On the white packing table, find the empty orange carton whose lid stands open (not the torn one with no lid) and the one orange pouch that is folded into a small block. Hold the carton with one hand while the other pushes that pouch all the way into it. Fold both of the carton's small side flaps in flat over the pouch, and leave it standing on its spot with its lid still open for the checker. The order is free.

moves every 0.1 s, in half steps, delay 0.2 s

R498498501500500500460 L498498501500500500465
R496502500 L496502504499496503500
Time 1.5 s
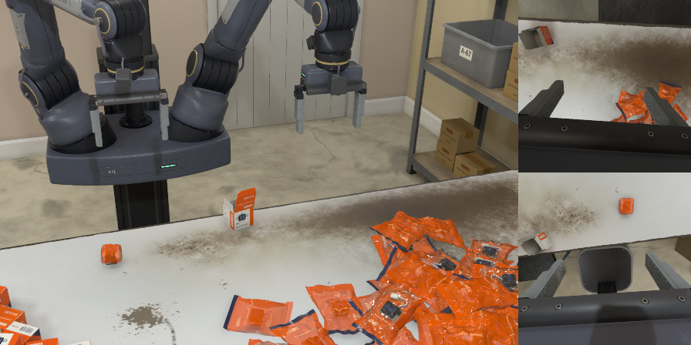C527 R442621520500600500403500475110e385552573 L537624541500600500597500525110e509553614

R493508499497500499500 L492508506496488506500
R488516495496502500500 L486516512493474513500
R484524490495502498500 L479524515490462521500
R480532487493502499500 L474534515489454528500
R479536486492502497500 L470538515491450531500
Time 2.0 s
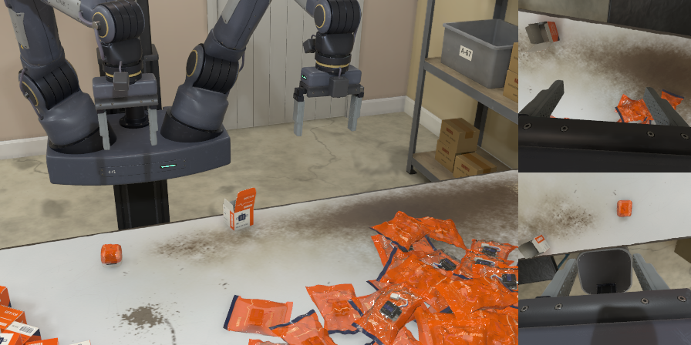C527 R441625519500600498403500476070e384551573 L534627543491599495591510541110e510552617

R481536485492502497500 L470538515493448535500
R482534487492502497500 L470536515496450536500
R482534487493504499500 L470536513498450537500
R482536487493504499500 L470536511501452538500
R484536486492502497500 L467538510503454541500
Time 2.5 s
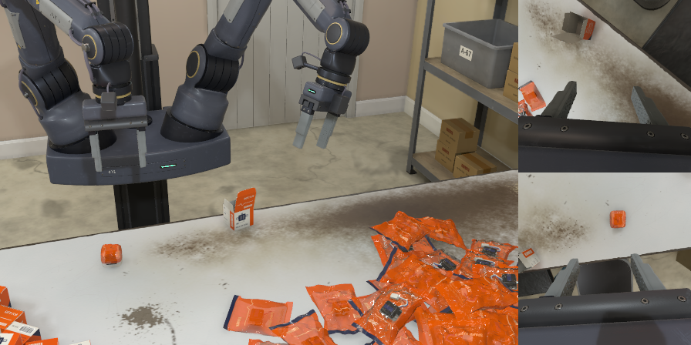C527 R436635515502600491402499479070e382551573 L527638547466592479554537575075e512552622

R485536487490502498500 L467538510505454542500
R485534487490502498500 L468536507508456543500
R485534487492502497500 L467536505509460545500
R487536487492502497500 L466540504512460546500
R488534486493502499500 L466540504514462546500
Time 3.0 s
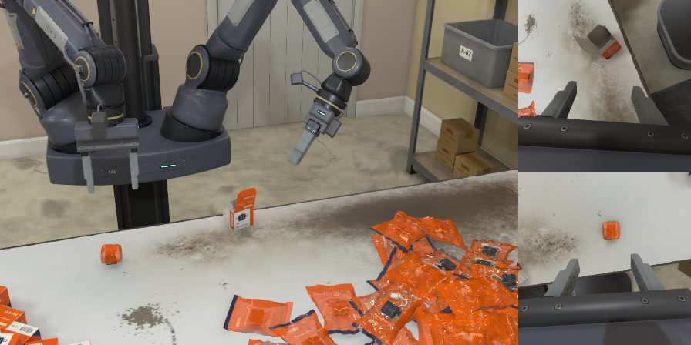C527 R432645511503599483402500481070e381552572 L518649549444576466502543590075e518556620

R489534487493502499500 L466538504516464550500
R489534487492502497500 L465538502519468551500
R490534489492502497500 L466536499518472549500
R490532489492502497500 L466534499519474546500
R491524491495502498500 L475528499516480537500
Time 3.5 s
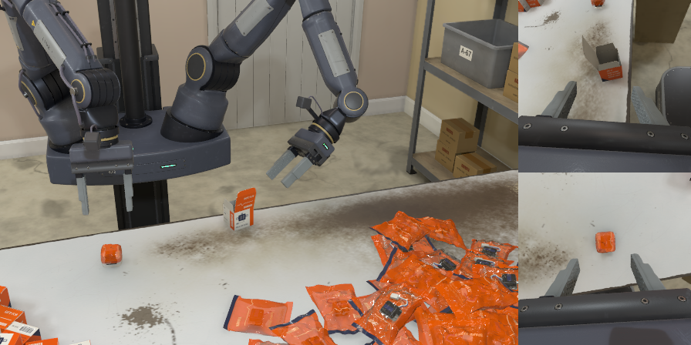C527 R430654507504597476402500482070e383554569 L510659549427552455458518589075e527565614

R495516494496502500500 L481520498512486528500
R496508497 L488510499505494515500
hold
L496498502500500500500
hold
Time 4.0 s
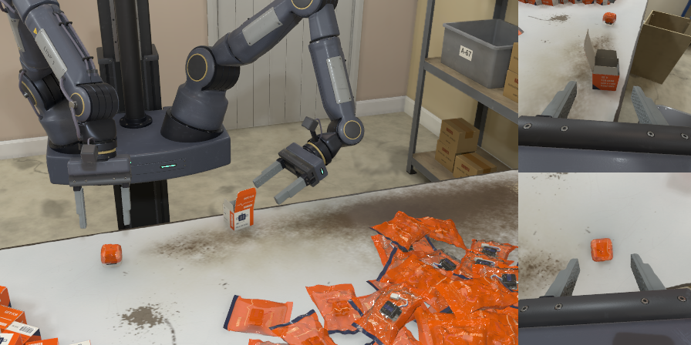C527 R429659505504596473401500484070e385555568 L506664548422540451446500584075e532572610

hold
hold
hold
R496498502 L497496504
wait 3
R500508500499500498486 L492504497500500500490
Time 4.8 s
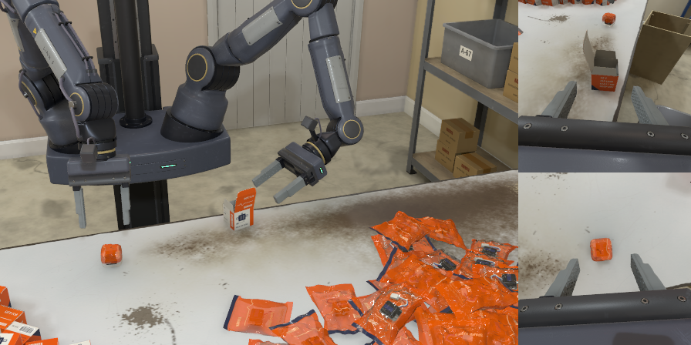C527 R428658505504596473401500484070e384555568 L505664548423540451446500584075e532572610

R504520498 L485510492
R504536496500498500500 L475518486
R507544492 L469524482
R504546491499498498500 L462524479
R503538492 L461524479
R500526496 L465520479
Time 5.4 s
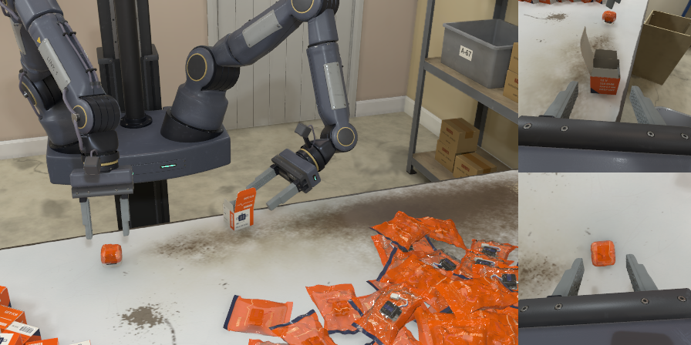C527 R430667504505596473402500482056e389559563 L500669545422540451447500585065e533576606

R501516497 L469516482
R499506498 L479510488
L486506494
L492502497
hold
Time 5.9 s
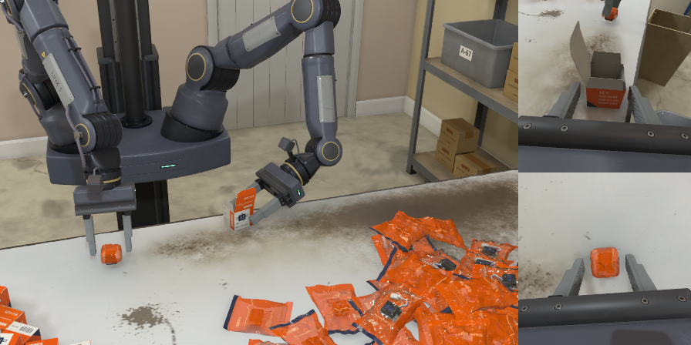C527 R431672502506596472402501482056e391561561 L492673540422540451447500585065e533579602

hold
R499500503500500500460 L499498503500502500480
R499500503500500500460
R498498501500500500460
R498498501
